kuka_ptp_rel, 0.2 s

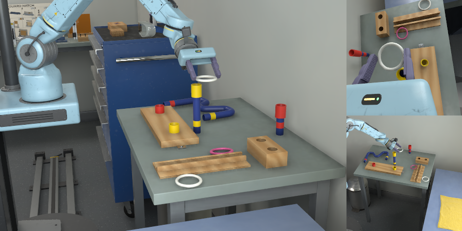R joints 28 40 -13 96 -85 38 -75, 500 -475 188, 2 -79 -61, -100 -3 1, 62. Torso joints 503. Base. Camera 141 -1644 461, 23 92 -30, 97 -25 -3

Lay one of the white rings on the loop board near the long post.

PTP_REL {A1 -0.48, A2 -3.94, A3 -3.13, A4 9.83, A5 -10.87, A6 -5.17, A7 12.83}
GRIP(57.3)
SET_torso({t1 0.8})
